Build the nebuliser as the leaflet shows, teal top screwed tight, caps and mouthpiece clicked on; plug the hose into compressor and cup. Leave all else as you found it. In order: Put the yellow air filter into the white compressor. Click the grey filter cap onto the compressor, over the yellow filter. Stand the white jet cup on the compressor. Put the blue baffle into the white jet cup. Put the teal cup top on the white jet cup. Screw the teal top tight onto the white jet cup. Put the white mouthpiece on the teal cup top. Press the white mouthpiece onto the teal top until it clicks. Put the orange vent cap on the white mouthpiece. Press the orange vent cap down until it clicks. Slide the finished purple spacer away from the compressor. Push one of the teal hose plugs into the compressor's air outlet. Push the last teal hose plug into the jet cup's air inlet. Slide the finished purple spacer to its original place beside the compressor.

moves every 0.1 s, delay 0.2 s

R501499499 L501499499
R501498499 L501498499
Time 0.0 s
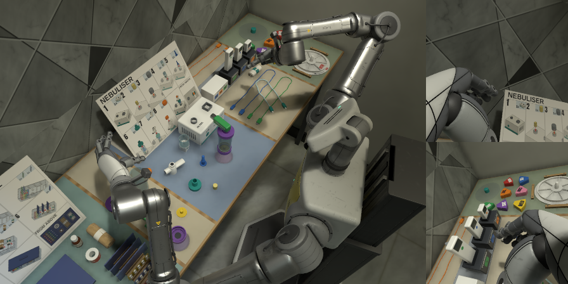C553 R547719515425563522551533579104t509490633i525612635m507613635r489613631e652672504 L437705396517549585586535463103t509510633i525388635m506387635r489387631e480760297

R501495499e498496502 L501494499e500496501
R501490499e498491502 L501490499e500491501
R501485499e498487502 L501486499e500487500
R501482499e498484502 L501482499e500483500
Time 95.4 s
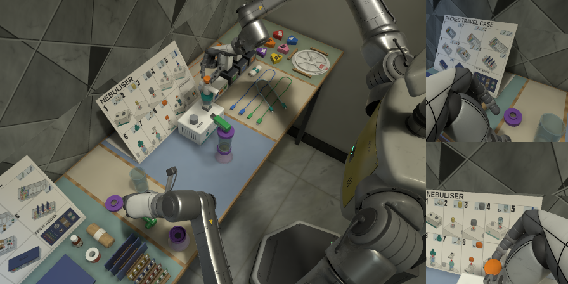C553 R499710481465581453421501562013t515528634i517567635m507548568r489546561e605621509 L450726365487582556597500522021t514475634i516423635m507453580r489456571e523714268

R502502499t500509498
R502503499499500500500t500508498
R501504499t499508498
R501504499t499508498
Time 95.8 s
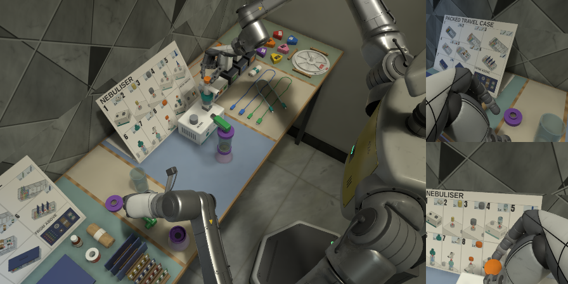C553 R499711481465580452421502562013t515528634i517567635m507548568r489546561e605621509 L450726365487582556597500522021t514475634i516423635m507453580r489456571e523714268

R501505499t499508498
R501504498t499508498
R501504498t499508498
R501504499t499508498
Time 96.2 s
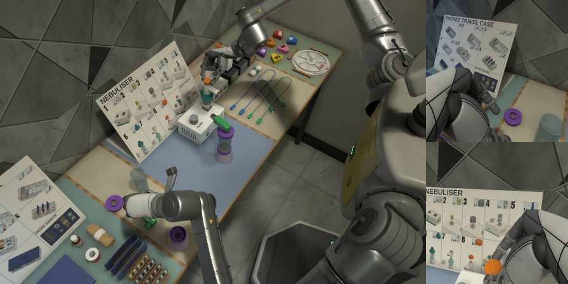C553 R499713481465580452421502562013t515528634i517567635m507548568r489546561e605623509 L450726365487582556597500522021t514475634i516423635m507453580r489456571e523714268

Rt499508498
R501500499t499508498
Rt499508498
Rt499508498
Rt499508498
Rt499508499
Rt500505499i501496499
R501499499t500501500i500499500
Rt500499500i500501500
hold
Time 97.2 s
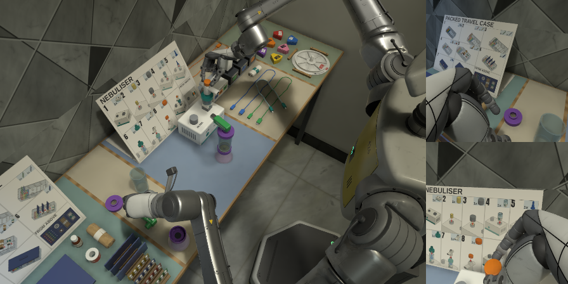C553 R499714481465580452421502562016t515526634i517568635m507549569r489546561e605624510 L450726365487582556597500522021t514475634i516423635m507453580r489456571e523714268

Rt500499500i500501500
Rt500499500i500501500
R501498498t499495500i499505500
Rt499492500i500511500m500501503r500498504
R501494499t499494500i500510500m500499507r500498507
R501488499t500498500i500507500m500500506r500498507
R505485496t500501500m500500506r500499505
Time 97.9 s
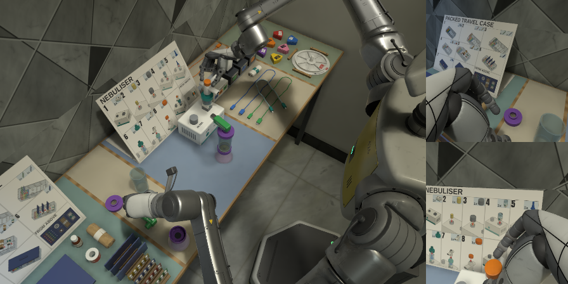C553 R499713481465580452421502562027t513520634i517578635m507549572r489544565e605623509 L450726365487582556597500522021t514475634i516423635m507453580r489456571e523714268

R512488491t500502500m500499505r500500503
R516494489r500500502
R515501489
R512505491m499500501r500500501 L501499500
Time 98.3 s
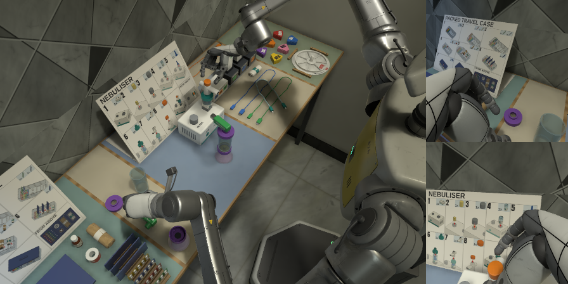C553 R503709478464580452421502562026t514521634i516580635m507547579r489543571e610622510 L450726365487582556597500522021t514475634i516423635m507453580r489456571e523714268

R506506495
R502506498m500500501
R501506499
R501507499
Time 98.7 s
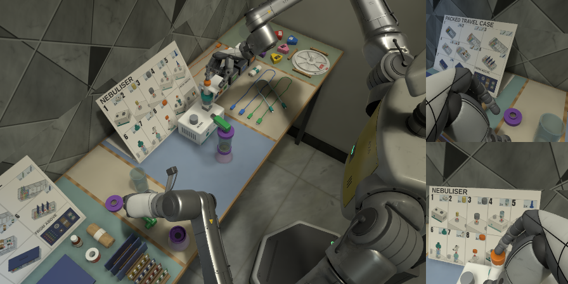C553 R505711476464580452421501562026t514521634i517580635m507547580r489543571e612624511 L450726365487582556597500522021t514475634i516423635m507453580r489456571e523714269

R501509499
R501512499i498501500
R502514499
R502514499i497503501
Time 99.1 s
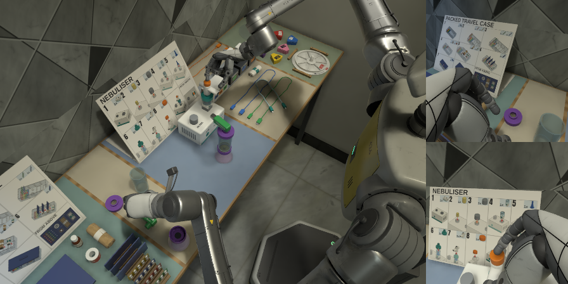C553 R505711476463580453421500562025t514521634i518578635m507547580r489543571e612626511 L450726365487582556597500522021t514475634i516423635m507453580r489456571e523714269

Ri496503501
R502509498i496504501
R502502498i495504501
R502498499i495504501
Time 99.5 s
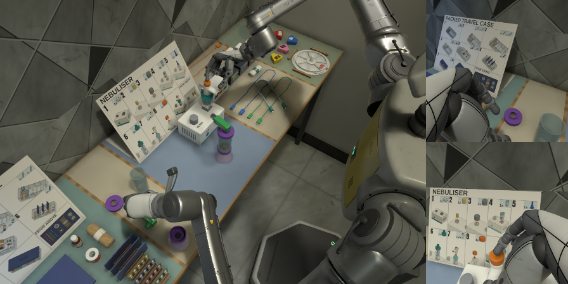C553 R505711476463580453421499562026t514521634i517579635m507547580r489543571e612626512 L450726365487582556597500522021t514475634i516423635m507453580r489456571e523714269

R501498499
hold
Ri499501500
hold
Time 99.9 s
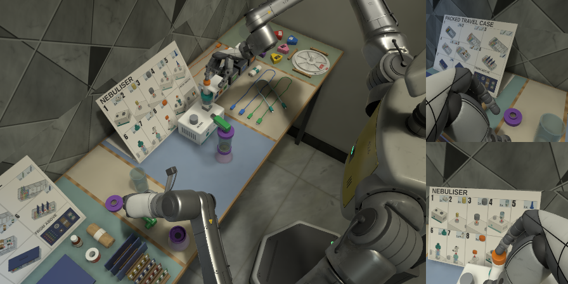C553 R505711476464580452421501562027t514521634i515582636m507547580r489543571e612624511 L450726365487582556597500522021t514475634i516423635m507453580r489456571e523714269

Ri499500500
Ri500499500
R501500499
hold
R501499499i500499500
R501496499
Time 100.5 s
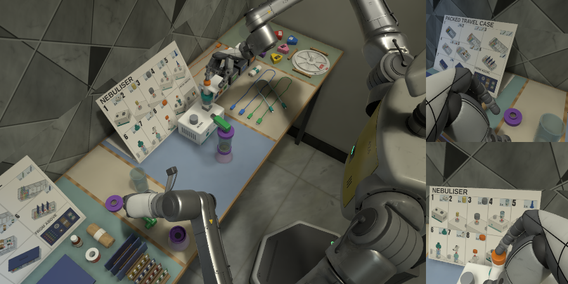C553 R505711476464580452421502562027t514521634i515581636m507547580r489543571e612624511 L450726365487582556597500522021t514475634i516423635m507453580r489456571e523714269

R501490499i501499499e498491497
R501486499e499488496
R501485498i501500500
R501488498
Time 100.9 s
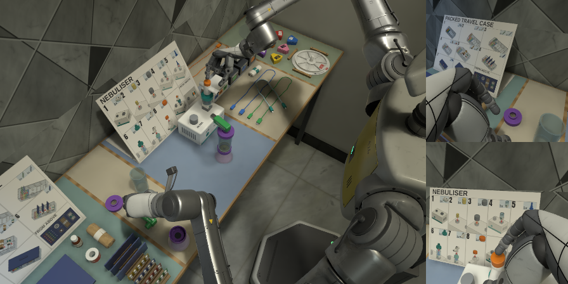C553 R505707476465580452421502562026t514521634i516580635m507547580r489543571e613621510 L450726365487582555597500522021t514475634i516423635m507453580r489456571e523714269

hold
hold
hold
R501499499
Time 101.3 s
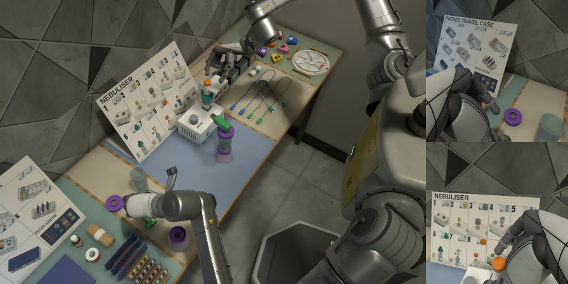C553 R505704476465580452421502562026t514521634i516581636m507547580r489543571e613619510 L450726365487582556597500522021t514475634i516423635m507453580r489456571e523714269

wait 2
Li500499500
Lt499507501i501491502m500500510
Lt497519502i502479502m499492531
Lt495529500i505472500m498464549
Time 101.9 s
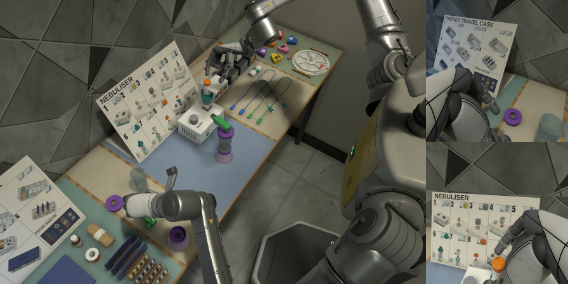C553 R505704476465580452421502562026t514521634i516581636m507547580r489543571e613619510 L450726365487582556597500522023t514476634i516420636m507453583r489456571e523714269

Lt496527498i507477498m500443541
Li505486498m501450521
Lt499507498i504494498m502468504
Lm501486500
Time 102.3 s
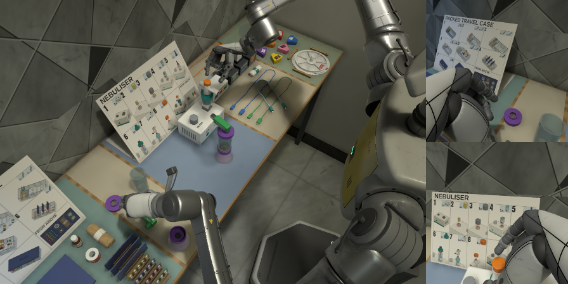C553 R505704476465580452421502562026t514521634i516581636m507547580r489543571e613619510 L450726365487582556597500522096t509508634i523390636m506401635r489456571e523714269

hold
Rt500499500i500501500
Rt499494501i500508501
Rt497483501i499519501
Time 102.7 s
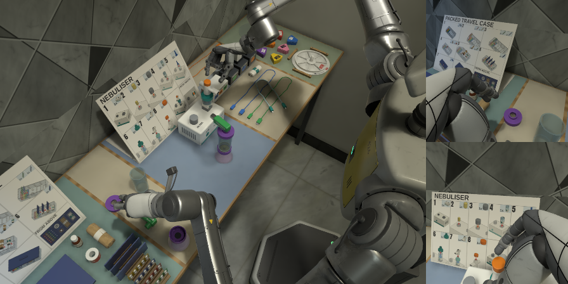C553 R505704476465580452421502562026t514521634i516581636m507547580r489543571e613619510 L450726365487582556597500522103t509510633i525392636m507388635r489456571e523714269

Rt496474500i500526499
Rt496476498i500522497
hold
hold
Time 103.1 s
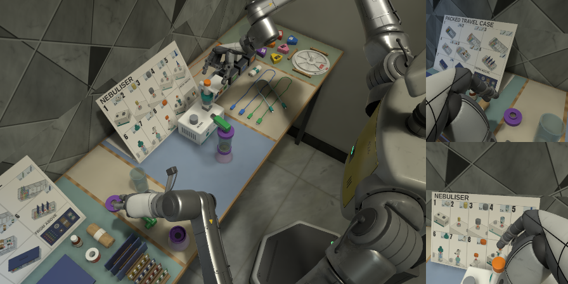C553 R505704476465580452421502562066t509495635i516608635m507547580r489543571e613619510 L450726365487582556597500522103t509510633i525392636m507388635r489456571e523714269

hold
hold
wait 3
R504502500497503499500t500504501i500492502 L507500504501500500500
R507504501494507498500t501507501i500489502 L514500511502501500500
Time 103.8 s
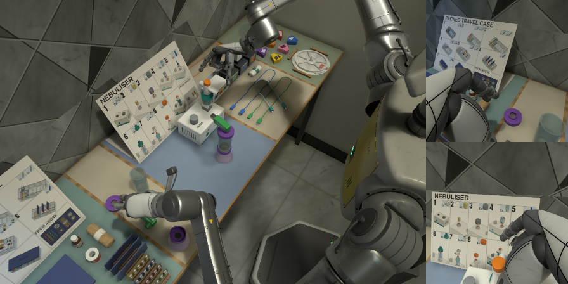C553 R505704476465580452421502562073t509490633i516612634m507547580r489543571e613619510 L450726365487582556597500522103t509510633i525392636m507388635r489456571e523714269

R509505502491510498500t501510500i500487501 L524502520502503501500
R511507503488512497500t502510500i500489499 L533504528503505501500
R512508504488514496500t501509500i500490496 L538504533504506500500e507515516
R511507503488514496500t502509497i500491493 L540504534504506500500e506514518
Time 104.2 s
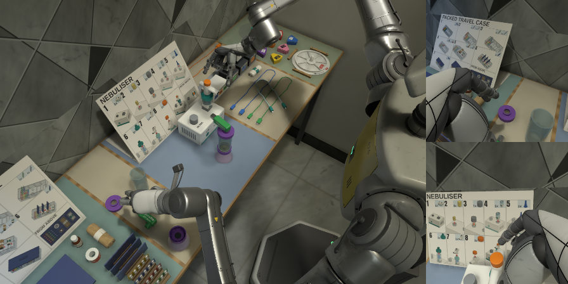C553 R508706477461576448429511570057t510499634i516599636m507547580r489543571e616622511 L457727372488581558598501519103t509510633i525392636m507387635r489456571e525719273

R511507502488513497500t502510493i500491490 L539504534504506500500e508516520
R511507501488513497500t503510491i501491492 L539504534504506500500e509517522
R511507502488514496500t502510491i501491495 L540504534505506500500e510517523
R511508502488514496500t502510495i501490499 L540504534505506500500e510516523
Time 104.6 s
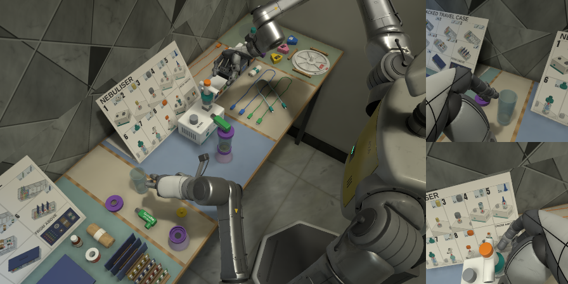C553 R512710479454568443446529579037t513513629i516585626m507547580r489543571e620624512 L474729387493577563599500511103t509510633i525392636m507387635r489456571e529726281

R512508502489513496500t501508497i500495500 L539504534504506500500e511515524
R512507502489513496500t501506499i500495500 L539504534504506500500e512515525
R511507501489514496500t501504500i500498500 L539505533505506500500e513514525
R511507501489514496500t500504500 L539505533505506500500e513513525
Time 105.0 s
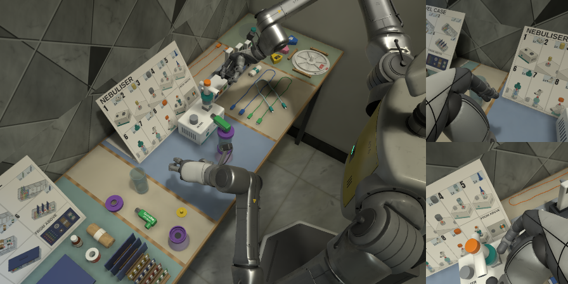C553 R517713480445560442465546581021t515524622i517575624m507547580r489543571e623626513 L492730403499573568600500502103t509510633i525392636m507387635r489456571e534733292

R511506501489514496500t499498500i500497499 L538504532504506500500e513511525
R511507501489514496500t500502499i501493498m500500497r500500498 L535503530504505500500e513509524
R511507501489514496500t500501500i500499500m499500500r499500500 L527502523503504500500
R510507500490513496500t500506499i500498499m500500499r500500499 L517502514502503499500
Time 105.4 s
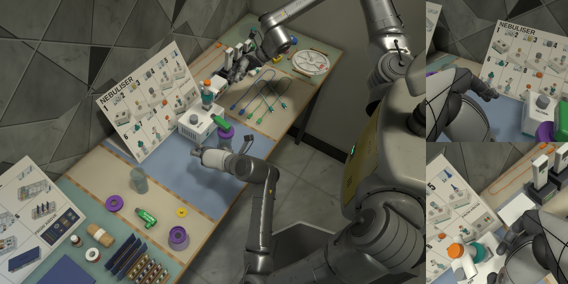C553 R521716481436554445486562577017t516526622i518572623m507547580r489543571e625627513 L509732418504569573600501494103t509510633i525392636m507387635r489456571e540739302

R507504499494508497500t500501500i499504501m500500502r500500501 L508500505
Rm500500501 L502499500
hold
hold
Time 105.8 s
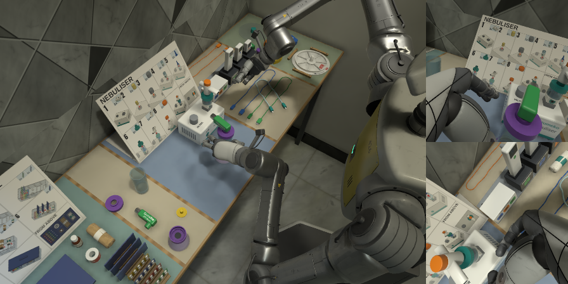C553 R524719482430551449501571570013t516529622i518571623m507547580r489543571e626628513 L516733424507567574600500490103t509510633i525392636m507387635r489456571e542740306

hold
hold
hold
L500500497
L500500496
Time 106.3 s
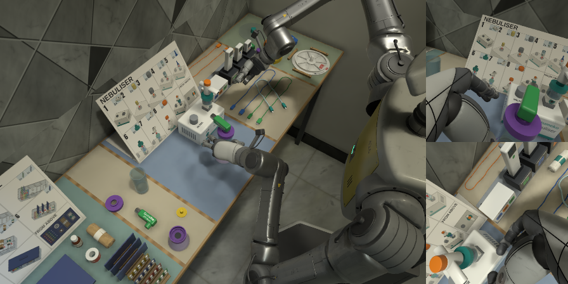C553 R524719482431551449500571570015t516528622i517573624m507547580r489543571e626628513 L516733424507567574600500490103t509510633i525392636m507387635r489456571e542740306

hold
hold
hold
R505502500495506498500 L501504505t501494501i501498499m500503500
R509506500491512496500 L502509511t501492501i501500499m500505500
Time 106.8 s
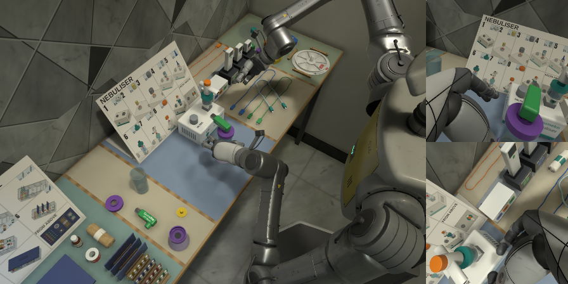C553 R524719482431551449500571570015t516528622i517573624m507547580r489543571e626628513 L515733424507567574600500490103t509510633i525392636m507387635r489456571e543740305

R511507501490515496500 L503514515m500505500
R512507501490515496500 L503516518t501496500m500505500e503502512
R512506501490515496500 L503515516t501496500i500496498m500505500
R511506500490515496500 L502512512500500501500t501496500m500505500
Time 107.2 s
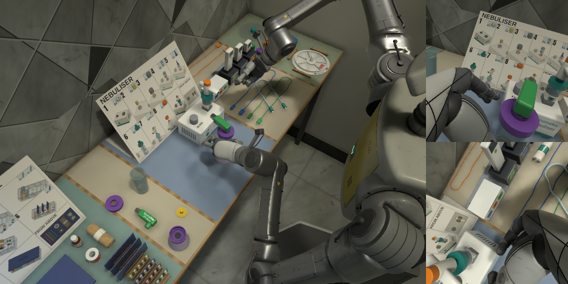C553 R527721483425548456516579559015t516528622i517573624m507547580r489543571e628629513 L516738429507567574600500490091t510502634i525397637m507392635r489456571e544741309

R510506500490515495500 L501506506t501496500i500491497m500505500
R510506500490515495500 L501501501t501496500m500505500
R510506500490514496500 Lt501496500m500505500
R511506500490514496500e501499500 Lt501496500m500505500
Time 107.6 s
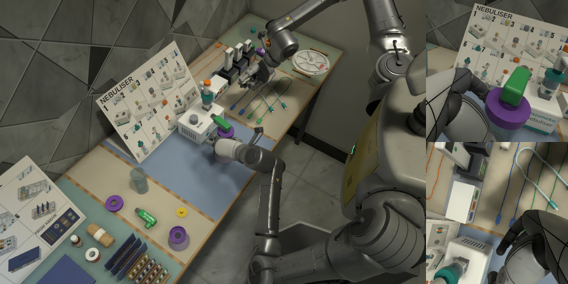C553 R532725485419548466533585541015t516528622i517573624m507547580r489543571e630630514 L517743434507567574600501490084t511497634i525395637m507399635r489456571e546742312

R511506500490515495500 Lt501496500m500505500
R510506500491515495500 Lt501496500m500505500
R510507501491515495500 Lt501496500m500505500
R511506501491515495500 Lt501496500m500505500
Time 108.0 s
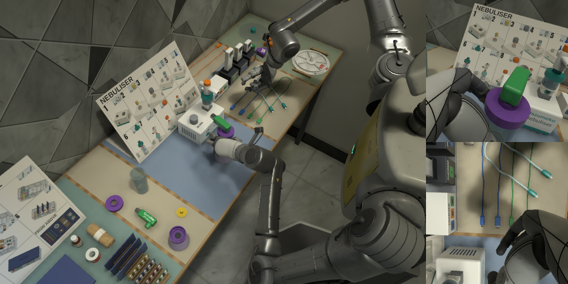C553 R536728486416549480547587516015t516528622i517573624m507547580r489543571e631630514 L517743434507567574600501490076t512492634i525393636m507406635r489456571e546742312

R511506500491515495500 Lt501496500m500505500
R510506500491515495500 Lt501496500m500505500
R510505500491515495500 Lt501496500m500505500
R510505500491515494500 Lm500505500
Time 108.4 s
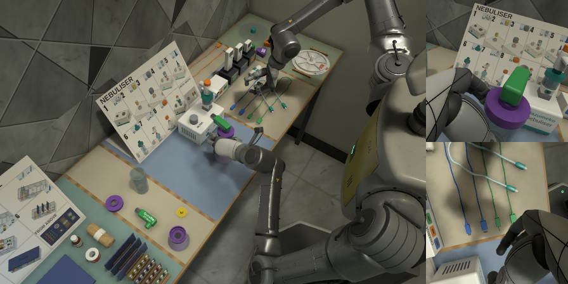C553 R540731487416553491554584495015t516528622i517573624m507547580r489543571e632631514 L517743434507567574600501490069t512487634i525393636m507412635r489456571e546742312

R510506501491515494500 Lt500497500m500505500
R509506501492515495500 Lt500497500m500505500
R509505500492515495500 Lm500499500
R510505500491515494500 Lt500502500
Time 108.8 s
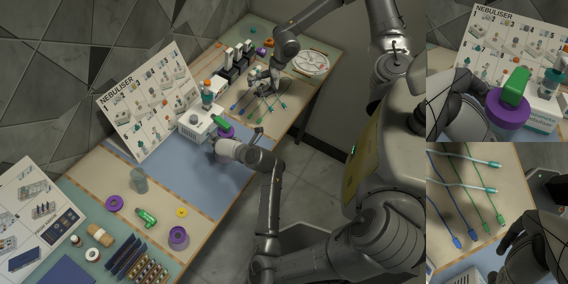C553 R545735489420561504556576468015t516528622i517573624m507547580r489543571e633632514 L516743434507567574600501490061t513483634i525393636m506418635r489456571e546742312

R510505501491515494500 Lt500496499i500498499m500503499r500500499
R508505501493514495500 Lt500489499i500502501m500508499r500500497
R505503500496509497500 Lt501484498i500504501m500510498r500500497
Lt500485498r500500497
